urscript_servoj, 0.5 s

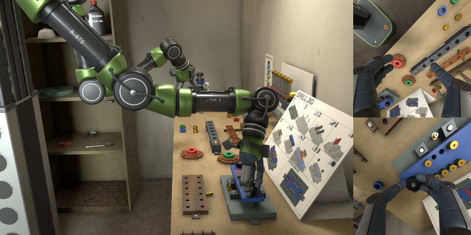R joints -3 34 52 -33 -109 -57, 620 -248 81, 0 0 -100, 56 83 0, 20, tips 0 -19 144, 12 16 145, -12 21 146. L joints 5 -1 122 -21 -86 -151, 482 297 201, 0 0 -100, 77 64 0, 78, tips 0 48 146, 12 -47 147, -12 -47 147. Torso joints 766. Base. Camera 410 -1038 531, 2 96 -29, 100 -3 -4
servoj([-0.0537, 0.5869, 0.9134, -0.5737, -1.9092, -1.0020]) # right
rq_move(215) # right
set_thumb([0.000, -0.019, 0.144]) # right
set_index([0.012, 0.016, 0.145]) # right
set_middle([-0.012, 0.021, 0.146]) # right
servoj([0.0910, -0.0171, 2.1230, -0.3722, -1.5006, -2.6273]) # left
rq_move(97) # left
set_thumb([0.000, 0.048, 0.146]) # left
set_index([0.012, -0.047, 0.147]) # left
set_middle([-0.012, -0.047, 0.147]) # left
set_torso([0.766])
set_base([0.000, 0.000, 0.0000])

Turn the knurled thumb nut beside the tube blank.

servoj([-0.0594, 0.5734, 0.9374, -0.6004, -1.8771, -1.0699]) # right
rq_move(207) # right
set_thumb([0.000, -0.021, 0.145]) # right
set_index([0.012, 0.018, 0.146]) # right
set_middle([-0.012, 0.023, 0.146]) # right
servoj([0.0908, -0.0164, 2.1221, -0.3724, -1.5007, -2.6272]) # left
rq_move(96) # left
